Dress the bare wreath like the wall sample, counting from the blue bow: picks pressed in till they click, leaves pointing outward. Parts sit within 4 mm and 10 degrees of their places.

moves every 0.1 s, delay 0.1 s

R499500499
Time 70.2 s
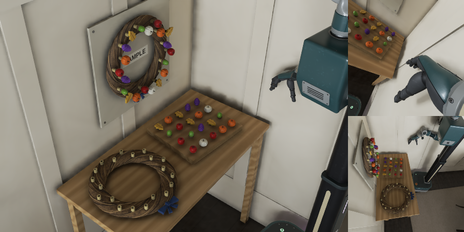C539 R622774624500600500434500575096t515488623i521606624m504606625r487607622l472604602e699751556

B500503501
B500510504
B501520508
B501530512
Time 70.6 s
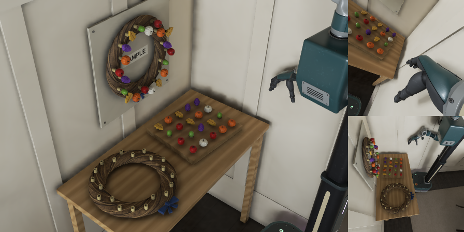C539 R620774623500600500434500575096t515488623i521606624m504606625r487607622l472604602e697751555

B501540515
B501549516
B502558519
B500563526
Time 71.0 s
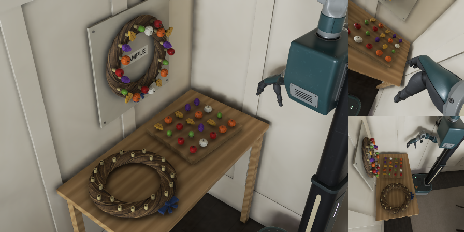C539 R603774614500600499431500572096t515488623i521606624m504606625r487607622l472604602e684751547

B499567528
B501567526
B503568526
B502567525
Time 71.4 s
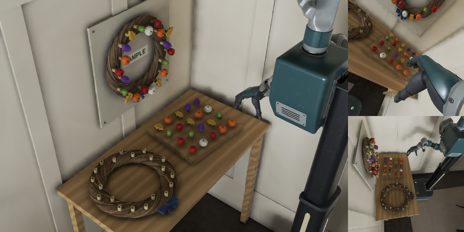C539 R574773588500600501425500566096t515488623i521606624m504606625r487607622l472604602e659752531

B502565525
B501561524
B501557522
B501553520
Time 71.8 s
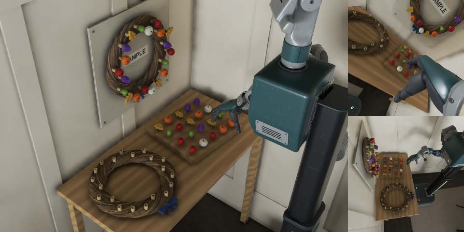C539 R550772566500600501420500561096t515488623i521606624m504606625r487607622l472604602e638752514

B501552518
B501540514
B501526510
B501515507
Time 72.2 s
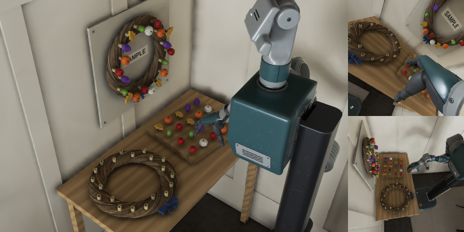C539 R534773549501600501418500557096t515488623i521606624m504606625r487607622l472604602e627751503

B501505503
hold
hold
hold
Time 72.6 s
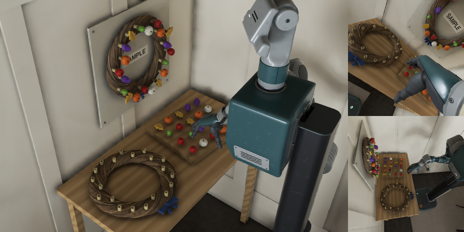C539 R532774547500600500417500556096t515488623i521606624m504606625r487607622l472604602e624751501

hold
hold
hold
hold
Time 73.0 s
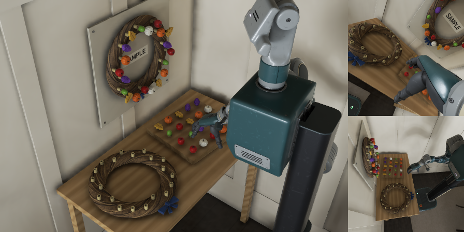C539 R532773547500600500417500556096t515488623i521606624m504606625r487607622l472604602e624751501

hold
Rm500499500
Ri498500500m500488501r500494501l500499500
Ri496500500m500457488r500467498l502482507
Ri495500500m501442464r502438474l505451500
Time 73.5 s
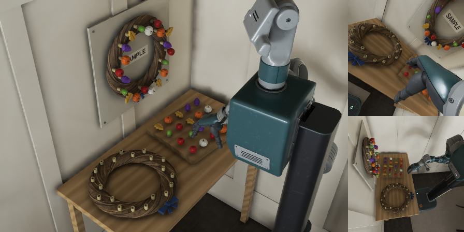C539 R532773547500600500417500556096t515488623i520606624m504599626r487603622l472603603e624751501

Rm502456454r502444453l507437475
Ri498500500m502480465r503469452l505456455
Rm501495485l503483458
Rm501498493l500499479
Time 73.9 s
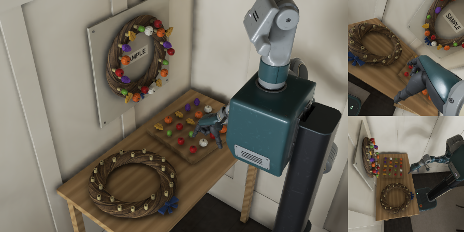C539 R532773547500600500417500556072t515488623i516604624m506545580r490540575l478538573e624751501

Rm500499495l501500496
R500500502t500505501i500495501r500501496l501501498
R500498508t500510501i500490501
R502495518500497500500t500512501i500489501l500501498
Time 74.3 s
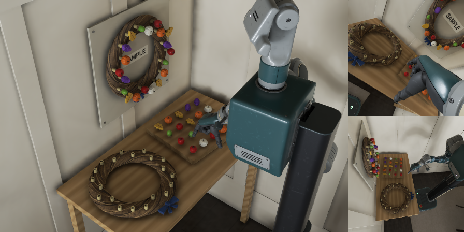C539 R532773548500600500417500556067t515491624i516602625m506543574r490540568l479539561e624751501

R503491531500493500500t500513500i500487500
R505487542500487500500t500513500i500487500
R506484550500481500500t500513500i500487500
R506483555500477501500t500506500i500495500r500500499
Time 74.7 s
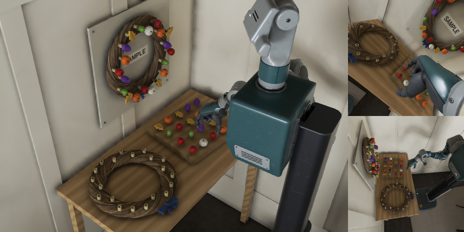C539 R534769562500600500410500544042t515507624i516585625m506543574r490541567l479539560e626749516

R506483556500476501500t501518499i501484499m500500498r500500497l500500498e505474563
R506483556500475501500t500502500i500497500m500501500r500500499l501500500e499474557
R506484557500475501500i499499500m500500501e494473554
R507485558500475502500t499496500l500500501e489472551
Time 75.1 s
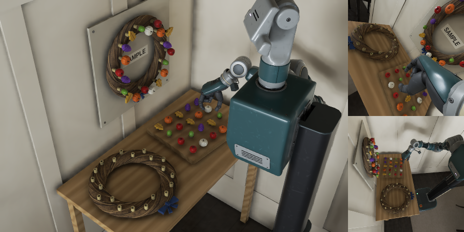C539 R538761587499600500400499510026t516518624i516575625m506544573r490540565l479539559e629739542

R508487559500476502500e484472548
R508489558500476501500e477471547
R507491556500476500500
R507491550500479501500
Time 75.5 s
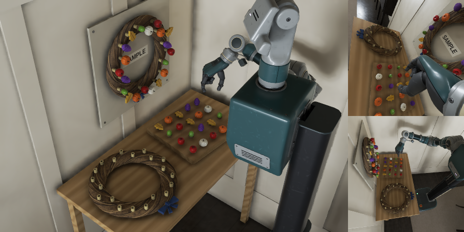C539 R541756612497600499403497474030t515515624i515578625m506543575r490541566l478539560e622728563

R507493540500484501500
R506495527500490500500
R504497516
R503499509501499500500
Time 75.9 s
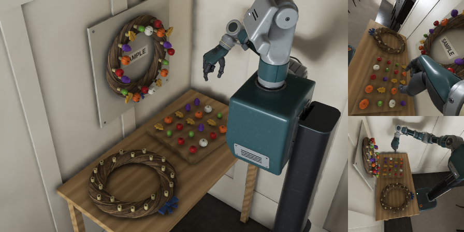C539 R543753627496600497411495455030t515515624i515578625m506543575r490541566l478539560e611719576

R502500504
R501500502
hold
hold
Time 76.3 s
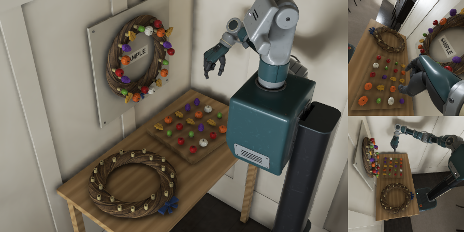C539 R543753630496600498411495454030t515515624i515578625m506543575r490541566l478539560e609717577

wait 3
R500500497
R500500496
hold
hold
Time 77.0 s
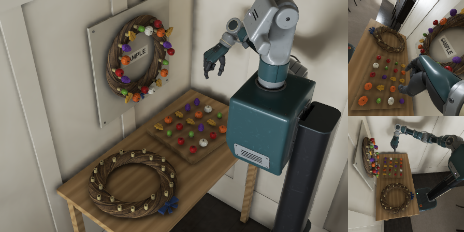C539 R543753630496600498411496454030t515515624i515578625m506543575r490541566l478539560e609717577

hold
R501502499
R501505498e498503502
R500510498e498509502
R500516498e498515502
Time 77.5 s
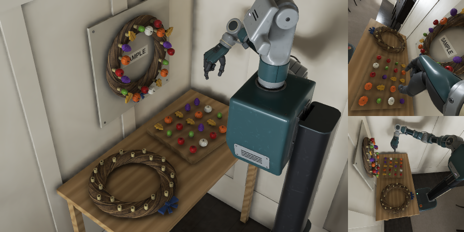C539 R543754629496600498411496454030t515515624i515578625m506543575r490541566l478539560e609718577

R500520499e498518502
R501525498e499520501
R501526498e499520501
R501523498e498520501
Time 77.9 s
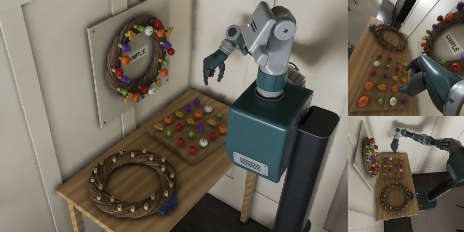C539 R543763629496600498411496454030t515515624i515578625m506543575r490541566l478539560e609726577

R500521498e498519502
R500519498e499518502
R500520498e499518502
R500519499e498518502
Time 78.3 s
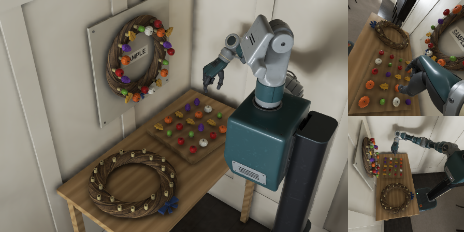C539 R543772629496600498411496454030t515515624i515578625m506543575r490541566l478539560e609735577

R500520499e498518502
R501520498e499519502
R501522498e499520501
R501520498e499519502
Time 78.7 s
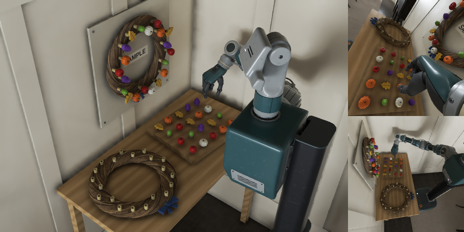C539 R543781629496600498411496454030t515515624i515578625m506543575r490541566l478539560e609744577

R500520499e498519502
R500520498e498519502
R500521498e499518502
R500521498e499518502
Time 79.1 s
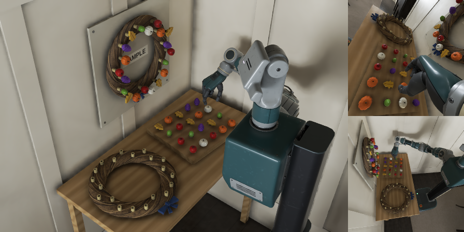C539 R543789629496600498411496454030t515515624i515578625m506543575r490541566l478539560e609753577

R501520499e498519502
R501520499e498519502
R500520499e499518502
R500518498e499518502
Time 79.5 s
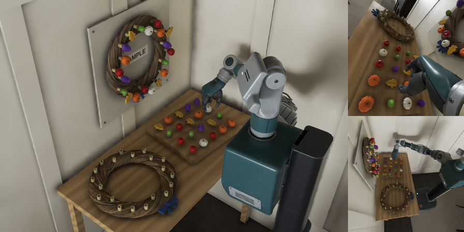C539 R543798629496600498411496454030t515515624i515578625m506543575r490541566l478539560e609761577

R500513498e499516503
R500508498e499510502
hold
R501500499
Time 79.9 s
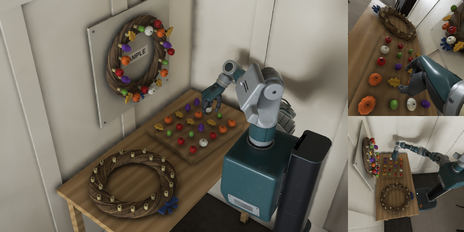C539 R543804629496600498411496454030t515515624i515578625m506543575r490541566l478539560e609768577

hold
hold
hold
R501511499
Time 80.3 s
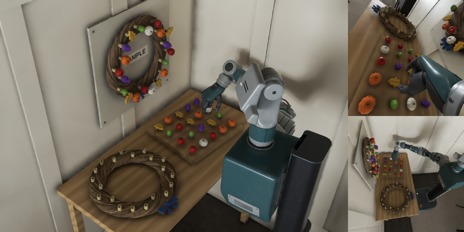C539 R543804629496600498411496454030t515515624i515578625m506543575r490541566l478539560e609768577

R502520499
R503524499
R504522499
R503520499
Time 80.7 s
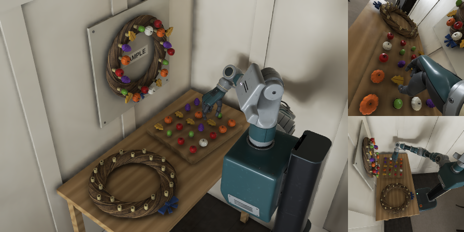C539 R544811630496600498411496454030t515515624i515578625m506543575r490541566l478539560e608770576

R502516499
R502512499
R501508499
hold
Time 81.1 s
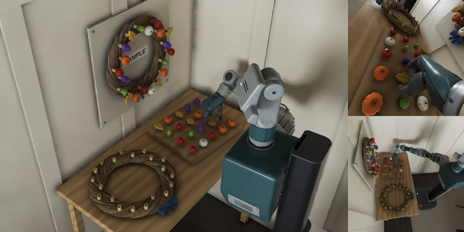C539 R545817630496600498411496454030t515515624i515578625m506543575r490541566l478539560e608772575

R500501499
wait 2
Rt500506500i500495500
Rt500511500i500489500
Rt500504500i500496500m500500499
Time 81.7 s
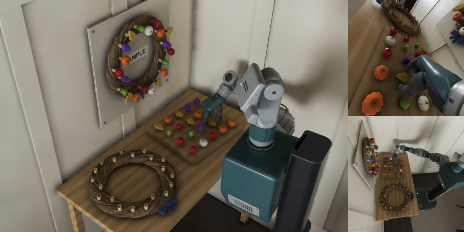C539 R545818630496600498411496454026t515518624i515576625m506543575r490541566l478539560e608772575

Rm500501500
Rt500499500i500499500
Rt501505499i501494499m500500499r500500499l501500499
Rt501507499i501492499m500500497r500500497l501500497
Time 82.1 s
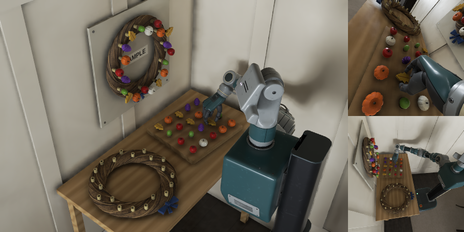C539 R545818630496600498411496454021t515521624i515572625m506544574r490541566l478539560e608772575

Rt500503500i500497500m500499500r500500501l501500500
Rm500500501r500500501
Rt500505499i500495499m500500498r500500499l500500499
Rm500500497r500500497
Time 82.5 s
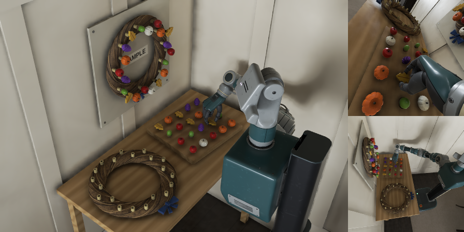C539 R545818630496600498411496454018t515523624i515570625m506543573r490540566l479539559e608772575

Rt500506499i500493499m500500497
Rm500500497r500500497l501501498
Ri501494499m500500497r500500497l501501498
Rm500500497l501501498
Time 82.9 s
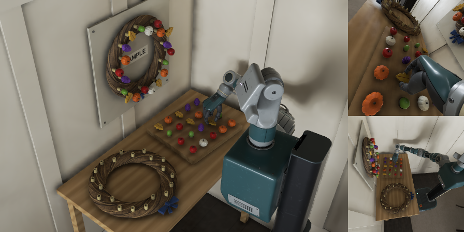C539 R545818630496600498411496454017t515524624i515569626m506543569r490540562l479540556e608772575

R500496498m500500497r500501497l500500498
R500488498
R500476498500499500500
R500465497500498500500
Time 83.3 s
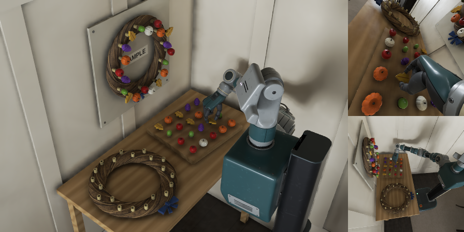C539 R545815630496600498411496454017t515524624i515569625m506543566r490541559l479540554e608772575

R496460489500497500500
R489462474500494500500
R483470459500492499500
R478480447500491499500
